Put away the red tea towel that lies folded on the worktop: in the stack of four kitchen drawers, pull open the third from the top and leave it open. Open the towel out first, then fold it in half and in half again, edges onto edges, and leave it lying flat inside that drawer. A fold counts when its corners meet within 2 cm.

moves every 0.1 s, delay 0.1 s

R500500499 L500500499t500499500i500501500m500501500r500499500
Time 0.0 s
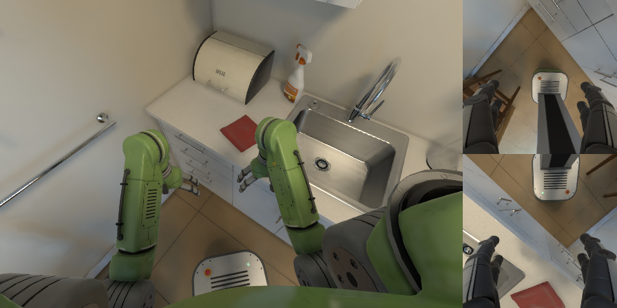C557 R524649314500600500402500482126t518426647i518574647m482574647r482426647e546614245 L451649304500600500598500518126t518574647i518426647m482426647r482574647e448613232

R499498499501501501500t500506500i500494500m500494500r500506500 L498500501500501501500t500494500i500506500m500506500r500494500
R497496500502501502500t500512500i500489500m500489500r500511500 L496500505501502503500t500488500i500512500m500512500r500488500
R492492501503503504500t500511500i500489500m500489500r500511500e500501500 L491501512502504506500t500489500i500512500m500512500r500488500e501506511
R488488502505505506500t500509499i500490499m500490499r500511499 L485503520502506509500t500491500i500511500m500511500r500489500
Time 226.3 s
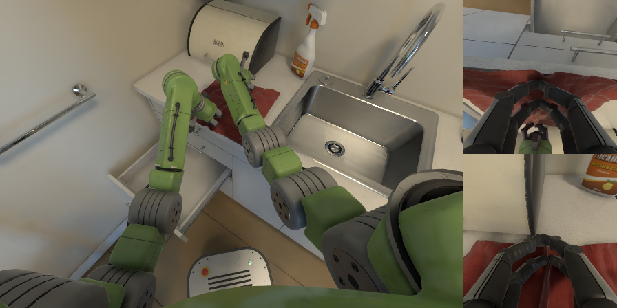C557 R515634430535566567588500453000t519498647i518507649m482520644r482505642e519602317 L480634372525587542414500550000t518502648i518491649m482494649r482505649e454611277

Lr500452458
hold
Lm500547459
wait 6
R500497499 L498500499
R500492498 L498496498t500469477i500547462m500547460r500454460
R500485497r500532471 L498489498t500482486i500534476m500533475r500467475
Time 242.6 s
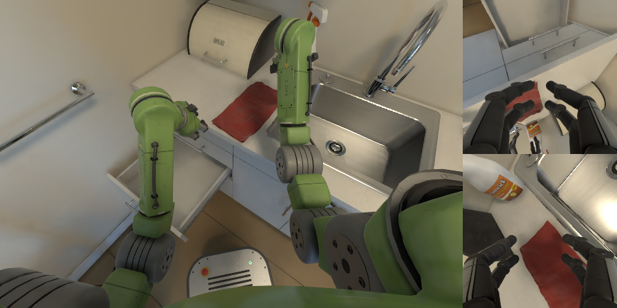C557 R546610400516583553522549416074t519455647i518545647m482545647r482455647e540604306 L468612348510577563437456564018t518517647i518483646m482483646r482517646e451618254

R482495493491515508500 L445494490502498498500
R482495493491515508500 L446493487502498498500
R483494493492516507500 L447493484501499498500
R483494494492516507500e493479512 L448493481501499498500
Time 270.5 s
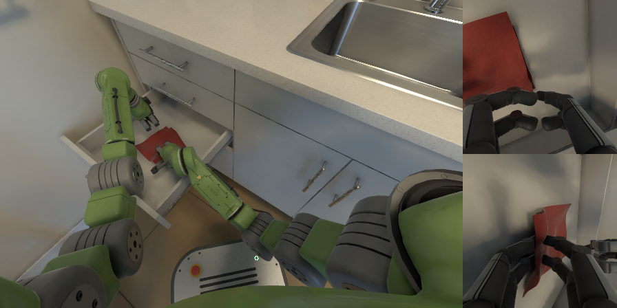C557 R431662350447566553453425547000t519496646i518511644m482508644r482494647e521641268 L414651385507596527449481584000t500500646i518489608m482489608r482511608e430604294

L503506504
hold
hold
hold
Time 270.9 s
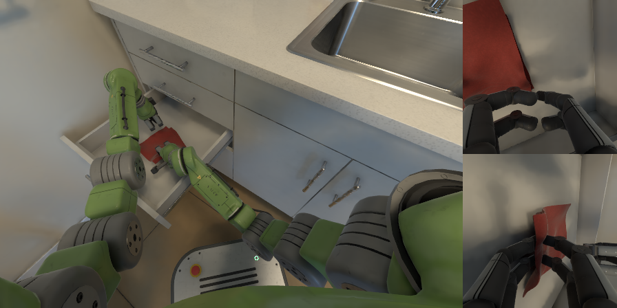C557 R431662350447566553454425547000t519496646i518511644m482508644r482494647e521641268 L415654387506596526449481584000t500500646i518489608m482489608r482511608e431603297

hold
hold
L500499500
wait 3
R501497499t500528480i500462476m500463475r500540469
R501496499t500514490i500477489m500479489r500523485
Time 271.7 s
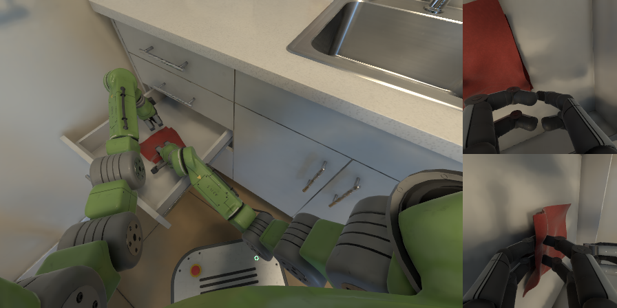C557 R431662350447566553454425547000t519496646i518511644m482508644r482494647e521641268 L415654387506596526449481584000t500500646i518489608m482489608r482511608e431603297

Rt500495498i500497500m500500499r500500497
R501498500t500489500i500506503m500508502r500491500
R500497500t500490500i500509503m500510503r500490500
R501497499t500492501i500509503m500510503r500491501
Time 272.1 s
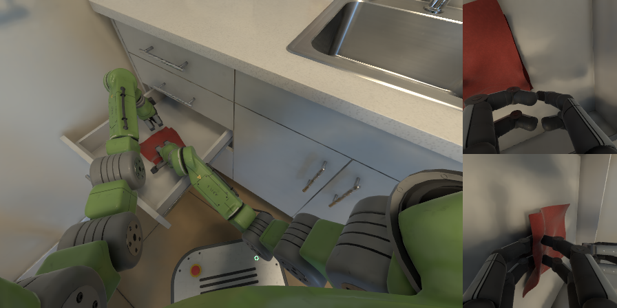C557 R431661350447566553453425547003t519490646i518509644m482509644r482490646e521641268 L415654387506596526449481584000t500500646i518489608m482489608r482511608e431603297

R504497495t500498500i500504501m500504501r500496500
R508496492i500501500m500500499r500499500
R512495488i500497499m500497499r500502499
R515494485t500504499i500492497m500493498r500507498
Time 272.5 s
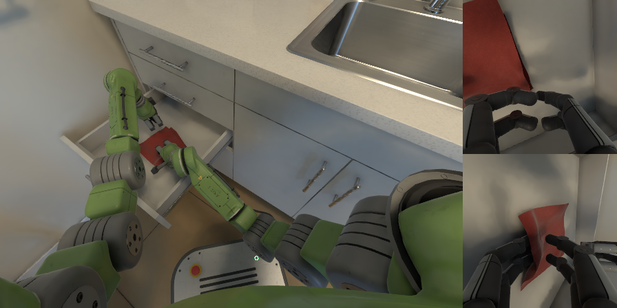C557 R433660348447566553454425547018t519483646i518517647m482517647r482483647e522641267 L415654387506596526449481584000t500500646i518489608m482489608r482511608e431603297

R516490485500500499500t500507497i500488495m500489496r500512496
R515484487499499497500t500508497i500488495m500488496r500512496
R513474491498497494500t500497501i500506502m500505502r500496502
R511465494497496492500
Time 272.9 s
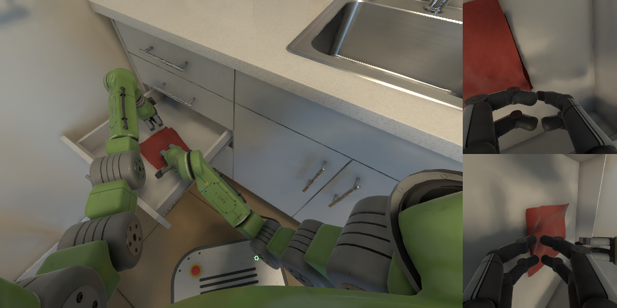C557 R439656342448567553452426547001t519490644i518506643m482507643r482492643e526643264 L415654388506596526449481584000t500500646i518489608m482489608r482511608e431603297

R510459496496496491500
R511458495496496490500t500498501r500496501
R516459491496495490500m500501500
R523462486497494490500
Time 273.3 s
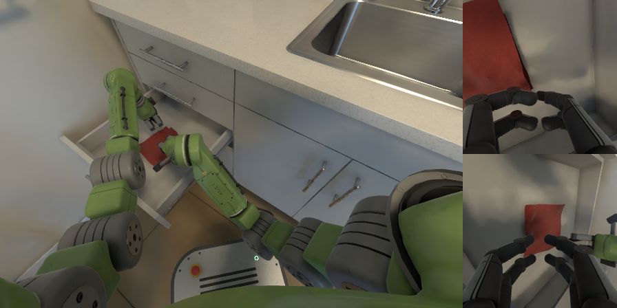C557 R443641340453575547441434547015t519484646i518515646m482516647r482485647e520639269 L415654387506596526449481584000t500500646i518489608m482489608r482511608e431603297

R532467480498493490500
R538471476498493491500
R536477476498493492500
R531480478498494493500
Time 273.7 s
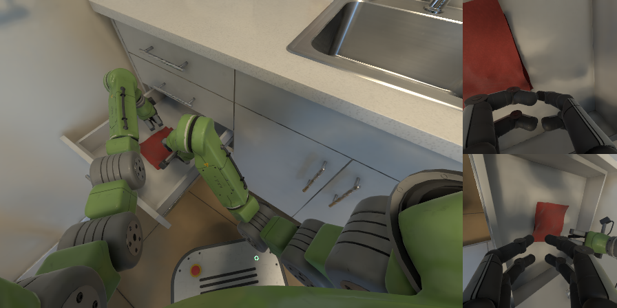C557 R456628332459582541429444542016t519484646i518516646m482516646r482484647e518635273 L415654387506596526449481584000t500500646i518489608m482489608r482511608e431603297

R529483480499495494500
R529483480499495494500
R529483480499495494500
R523486484499496495500
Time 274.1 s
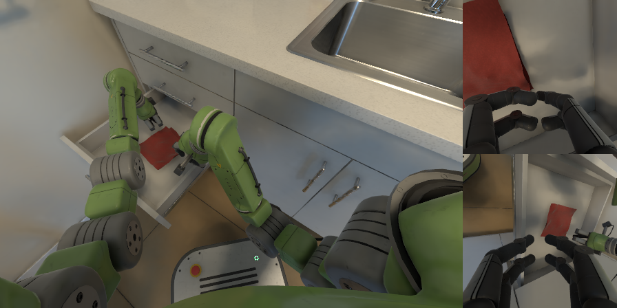C557 R468621324463586537422450537016t519484646i518516646m482516646r482484647e525628268 L415654387506596526449481584000t500500646i518489608m482489608r482511608e431603297

R515490490499498497500
R507495496500499498500
hold
hold
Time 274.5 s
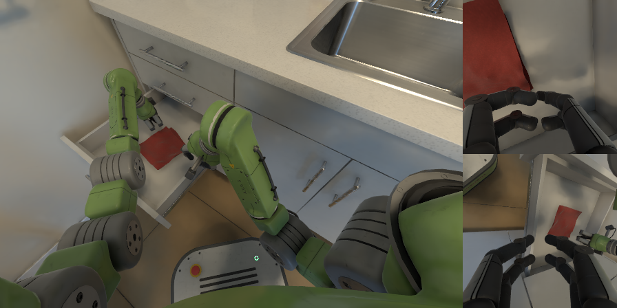C557 R475616319466588534418455535016t519484646i518516646m482516646r482484647e531620263 L415654388506596526449481584000t500500646i518489608m482489608r482511608e430603297

Li500500501
Lt503511504i500497511m500496511r500504511
Lt507533508i500480531m500480531r500520531
Lt512555505i500454538m500453538r500546538
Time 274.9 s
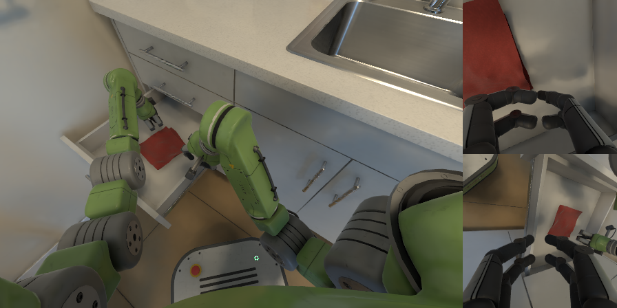C557 R475616319466588534418455534016t519484646i518516646m482516646r482484647e531620262 L415654388506596526449481584000t501502647i518488611m482489610r482511611e430603297

Lt513557498i500444526m500444526r500556526
Lt509541493i500460509m500460509r500540509
Lt506522493i500478498m500478498r500523498
Lt504509496i500492498m500491498r500509498
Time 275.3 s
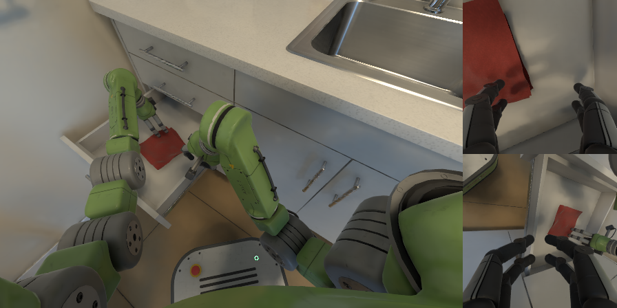C557 R475616319467588534418455534016t519484646i518516646m482516646r482484647e531620262 L415654388506596526449481584120t515568649i518432648m482433648r482568648e430603297

hold
Lt501496500i500502500m500503500r500497500
L501499500500498500500t500489500i500509500m500510500r500490500
L502499500500496499500t500486500i500512500m500512500r500488500
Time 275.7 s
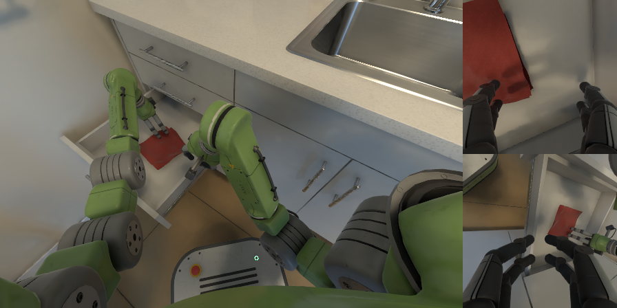C557 R475616319466588534418455534016t519484646i518516646m482516646r482484647e531620262 L415654388506596526449481584126t518571647i518429647m482429647r482571647e430603297

L504499499500492498500i500511500m500511500r500489500
L505499499500488497500t500494500i500511500m500511500r500489500
L506499499501484497500t500496500i500511500m500512500r500489500
L507499500501482497500t500496500i500511500m500512500r500489500
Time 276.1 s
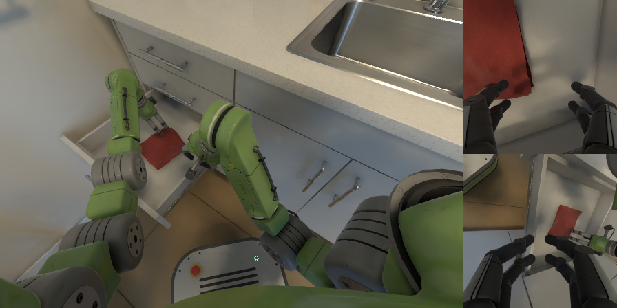C557 R475616319467588534418455534016t519484646i518516646m482516646r482484647e531620262 L416654388506596526440482578101t518558647i518441647m482442647r482559647e431603297

L507499499500481496500t500495500i500511500m500512500r500489500
L507499500500480496500t500493500i500511500m500512500r500489500
L507500499500480496500t500492500i500511500m500512500r500489500
L508499500501481496500t500491500i500511500m500512500r500488500
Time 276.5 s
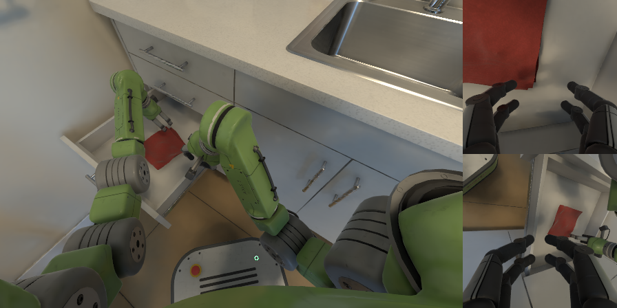C557 R475616319467588534418455534016t519484646i518516646m482516646r482484647e531620262 L419654388503596528418486556078t518551647i518456647m482458647r482544647e433604295

L507499500501481496500t500491500i500512500m500512500r500488500
L507499500500481496500t500491500i500512500m500512500r500488500
L507499499500481496500t500491500i500513500m500512500r500488500
L508499500500481496500t500488500i500506500m500505500r500494500
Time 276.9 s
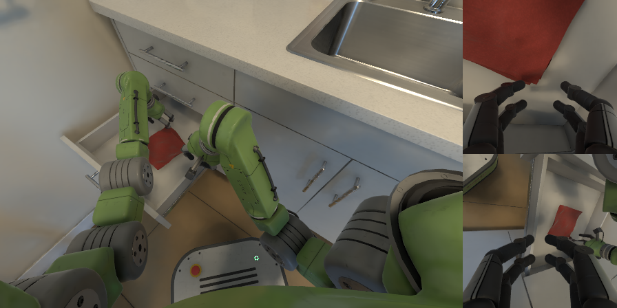C557 R475616319466588534418455534016t519484646i518516646m482516646r482484647e531620262 L422654388500596529406491531053t518539647i518470647m482472647r482530647e435605295

L507500499500483497500t500488500i500506500m500505500r500494500
L506499500501485497500t500488500r500496500
L504499499501489498500t500496499i500509498m500509498r500491498
L503498500500493499500t500487495i500522492m500521492r500478492
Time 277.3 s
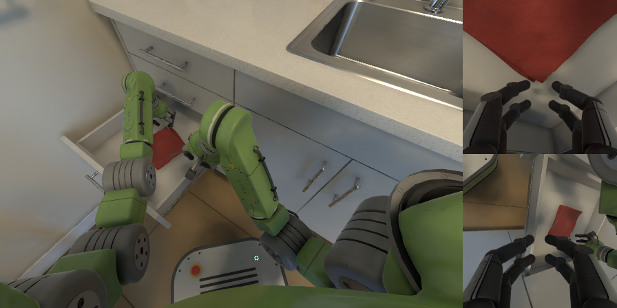C557 R475616319466588534418455534016t519484646i518516646m482516646r482484647e531620262 L424654388498595530400495508032t518525647i518477647m482478647r482523647e437605294

Lt500497499i500503499m500502499r500497499
Lt500491498i500508497m500507497r500492497
L500500499t500503503i500488504m500488504r500512504
Lt500503502
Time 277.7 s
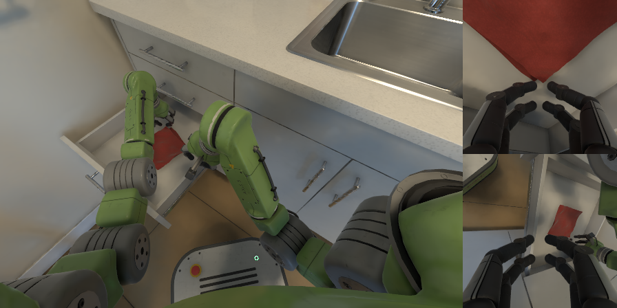C557 R475616319466588534418455534016t519484646i518516646m482516646r482484647e531620262 L425654388497596529400496504015t518519645i518488644m482488644r482512644e438604294

hold
hold
hold
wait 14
L501503500500501500500
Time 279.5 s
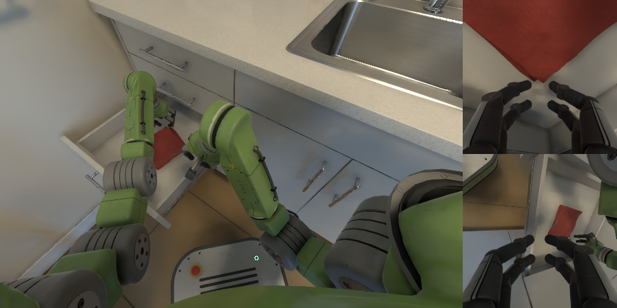C557 R475616319466588534418455534016t519484646i518516646m482516646r482484647e531620262 L425654388497596529400496505027t518522647i518479647m482479646r482521647e438604294

L502507501500503500500
L504513501500505500500
L504516502501506500500
L503517501
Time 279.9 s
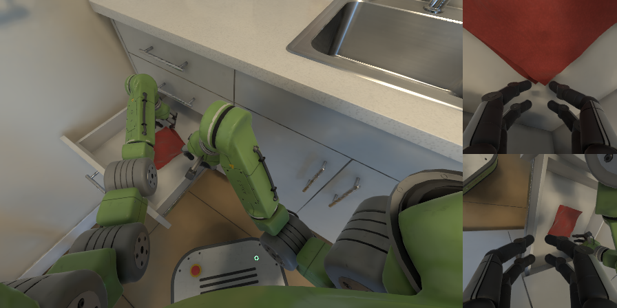C557 R475616319466588534418455534016t519484646i518516646m482516646r482484647e531620262 L426658389499596529401496509027t518522647i518479647m482479646r482521647e438605295

L502513500500502500500
L501510499500501500500
L500507499
L500504499
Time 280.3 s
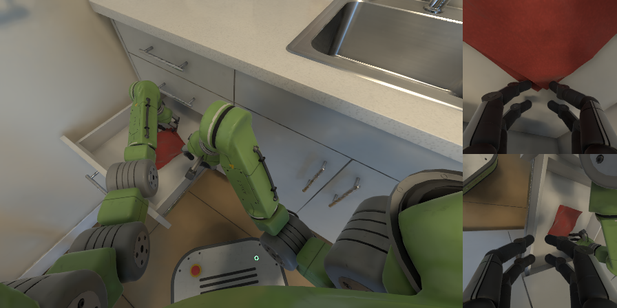C557 R475616319466588535418455534016t519484646i518516646m482516646r482484647e531620262 L426663389500596530401496513027t518521647i518479646m482479646r482521647e438607294

hold
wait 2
R500500499 L499503499500500497500
L499502499499501495500
L500502500499503496500
